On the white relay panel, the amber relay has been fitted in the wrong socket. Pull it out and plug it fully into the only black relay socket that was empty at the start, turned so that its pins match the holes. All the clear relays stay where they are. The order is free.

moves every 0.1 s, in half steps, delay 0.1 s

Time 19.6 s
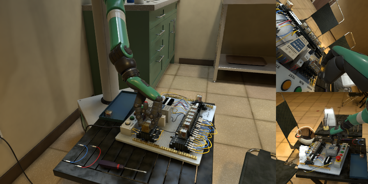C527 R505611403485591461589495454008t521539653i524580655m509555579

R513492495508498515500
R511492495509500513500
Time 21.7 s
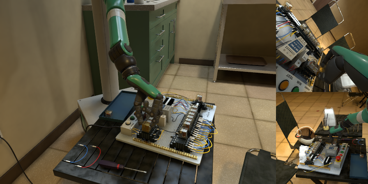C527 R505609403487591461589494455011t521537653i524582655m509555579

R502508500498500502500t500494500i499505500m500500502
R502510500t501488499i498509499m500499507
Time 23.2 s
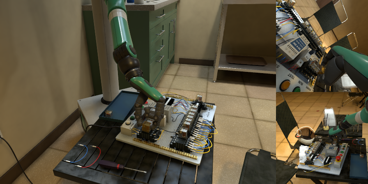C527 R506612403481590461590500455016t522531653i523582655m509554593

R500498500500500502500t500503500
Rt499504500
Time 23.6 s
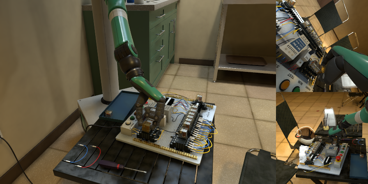C527 R506611403480590461589501455013t522534653i523581655m509554593

Rt502516496i503481495m500500498
Rt504533488i506465486m500499496
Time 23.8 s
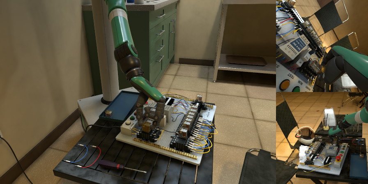C527 R506611403480590461589501455012t521535653i523582655m509554593

Rt506545479i509454476
Rm500500496
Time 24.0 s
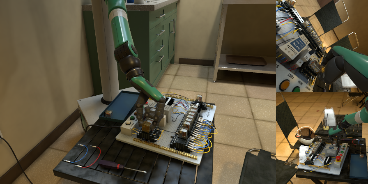C527 R506611403480590461589501455009t522537653i523579655m509554591

R498496500499500494500t506545479i509454476m500500496
R496494500495500489500m500500496
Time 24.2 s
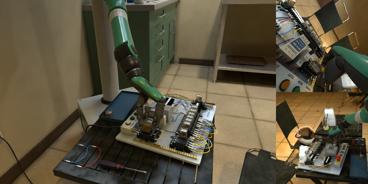C527 R506611403480590461589501455008t521538652i523579655m509554589

R496494502494500485500i509454476m500500496
R496496502492500485500
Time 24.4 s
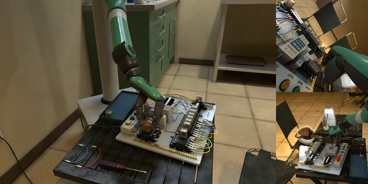C527 R506611403483590460589497455008t521538652i524579655m509554586

R496498502493500487500m500500496
R496498500
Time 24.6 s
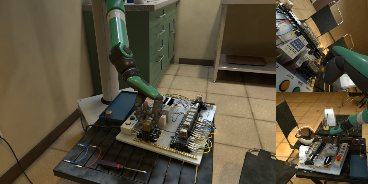C527 R505610403488590457589490455008t521538652i524579655m509554584

R502498498502500504500m500500497
R508496497507500513500m500501498
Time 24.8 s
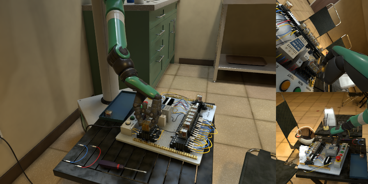C527 R505610403491589456589487455008t521538652i524579655m509554582

R508496497508500517500
R504498496506500515500t507544479m500502498
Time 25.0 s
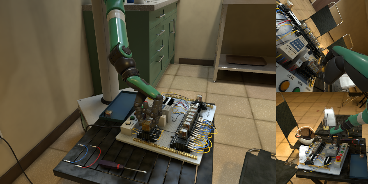C527 R506610403487590458589492455008t521538652i524579655m509554580

hold
R498496500498500498500
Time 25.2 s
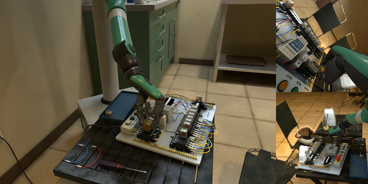C527 R506610402481590460589499455008t521538652i524579655m509555579

R496496504497500494500
R495498506497500494500
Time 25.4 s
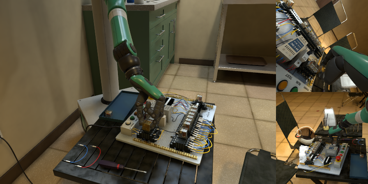C527 R506610402481590460589499455009t521538652i524579655m509556578

R498498504498500496500
hold
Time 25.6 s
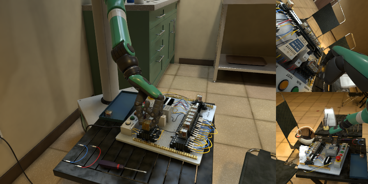C527 R505609403484590459589496455009t521538652i524579655m509556578

hold
hold
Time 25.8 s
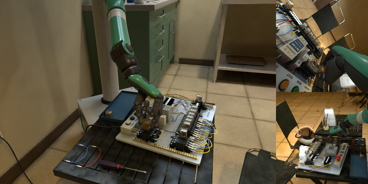C527 R505609403485590459589495455009t521538652i524579655m509556578

R500482500
R500464500
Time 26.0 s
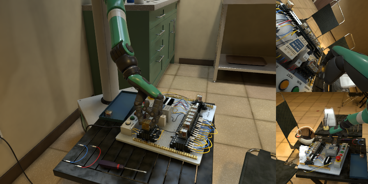C527 R505609403485590459589495455009t521538652i524579655m509556578

R504460498
R510464497
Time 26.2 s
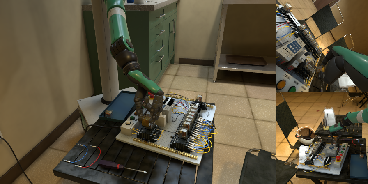C527 R505605403485590459589495455009t521538652i524579655m509556578

R523474488500500498500
R538486480
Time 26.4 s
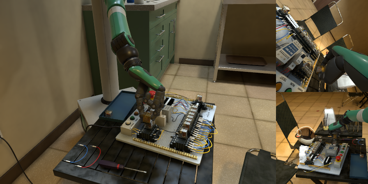C527 R507600402485590459589495455009t521538652i524579655m509556578

R549494473500502498500t508544479
R555496474
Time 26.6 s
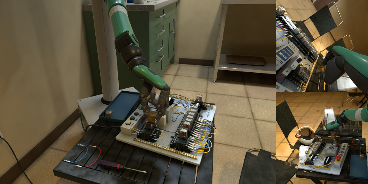C527 R510600400485590459589494455009t521538652i524579655m509556578

R559498472498502498500
R562500471
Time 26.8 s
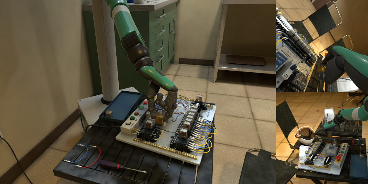C527 R518599397485590459589494454009t521538652i524579655m509556578

R559502472500502498500
R555502474
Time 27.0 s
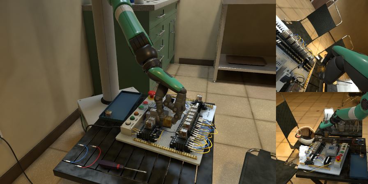C527 R523599394485590459588493454009t521538652i524579655m509556578

R547504479500500498500
R536506484500500498500
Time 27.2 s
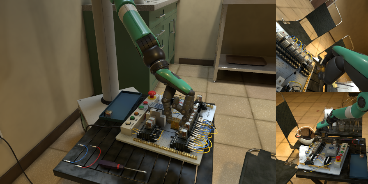C527 R531600391485590459588493453009t521538652i524579655m509556578

R519504492
hold
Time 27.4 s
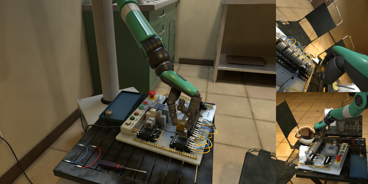C527 R534601389486590459588493453009t521538652i524579655m509556578

R500500500
hold
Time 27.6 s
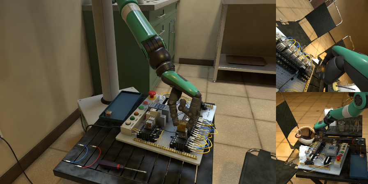C527 R534601389486590459588492453009t521538652i524579655m509556578

hold
R500512500
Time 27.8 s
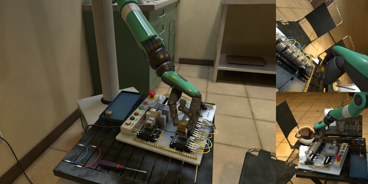C527 R534601389486590459588492453009t521538652i524579655m509556578

R500526498498498500500
R500530498
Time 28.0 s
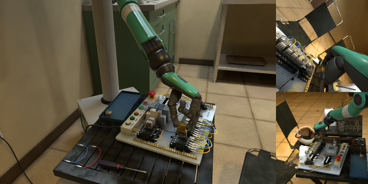C527 R535603389486590459588492453009t521538652i524579655m509556578

R500528500
R500522500
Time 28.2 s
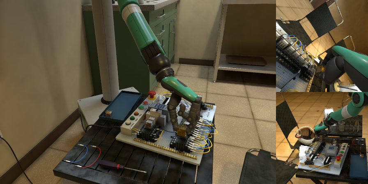C527 R535606389486590458588492454009t521538652i524579655m509556578

R500518502
R500512500
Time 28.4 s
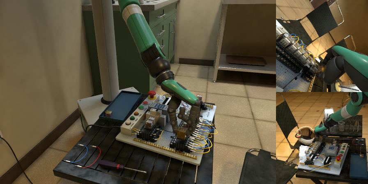C527 R535609389486590458588492454009t521538652i524579655m509556578

R500508500
R498506500
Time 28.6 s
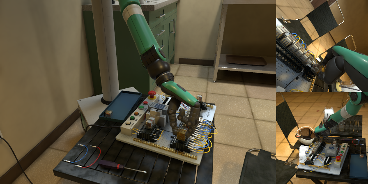C527 R534610389486590458588492454009t521538652i524579655m509556578

R498508504t509544479
R498510504
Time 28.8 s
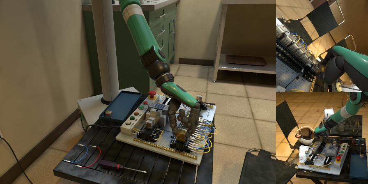C527 R534611389486590458588492454009t521538652i524579655m509556578

R497512506
R495516510
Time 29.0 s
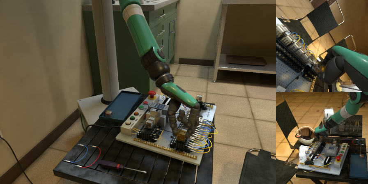C527 R534611389487590458588491454009t521538652i524579655m509556578

R493518511502500502500t506544479
R492518513
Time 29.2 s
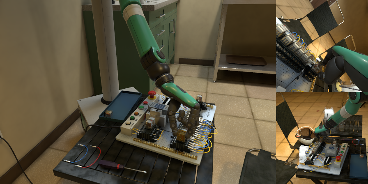C527 R534611389487590458588491454009t521538652i524579655m509556578

R492518513
hold
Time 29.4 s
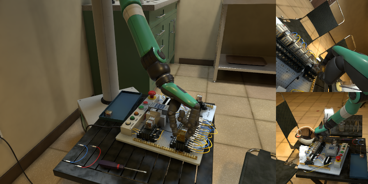C527 R534611389486590458588491453009t520539652i523579654m509556578

hold
R491516513
